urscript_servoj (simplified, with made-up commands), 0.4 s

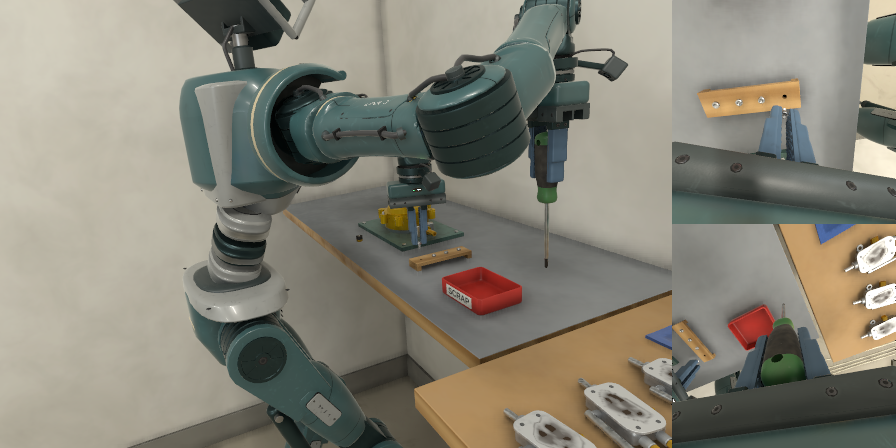R joints 109 90 -87 118 -79 111 -131, 319 -418 229, -2 -1 -100, -32 -95 2, 32. L joints 86 -7 -97 96 85 -83 -14, 300 -127 61, -1 -1 -100, -88 47 0, 7. Torso joints 401. Base. Camera -234 -866 380, 41 87 -29, 88 -45 -11
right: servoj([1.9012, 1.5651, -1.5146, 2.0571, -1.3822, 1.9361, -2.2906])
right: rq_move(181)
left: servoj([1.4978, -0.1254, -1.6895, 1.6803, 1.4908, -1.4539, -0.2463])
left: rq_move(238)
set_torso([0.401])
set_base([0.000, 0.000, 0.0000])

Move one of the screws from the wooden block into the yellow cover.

right: servoj([1.9024, 1.5646, -1.5136, 2.0569, -1.3813, 1.9377, -2.2898])
right: rq_move(255)
left: servoj([1.5599, 0.2021, -1.6224, 1.9362, 1.5424, -1.5149, 0.1347])
left: rq_move(255)
